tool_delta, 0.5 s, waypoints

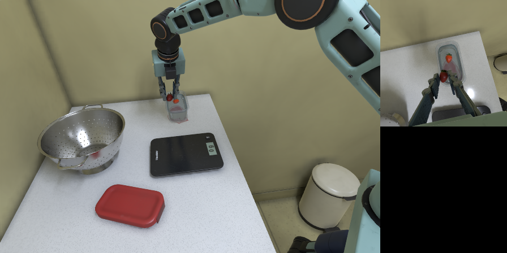R -90 405 741, -9 93 36, 98 1 21, 26. Camera 1431, -2 60 80, 100 4 0

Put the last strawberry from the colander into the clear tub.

R513526514500500501499
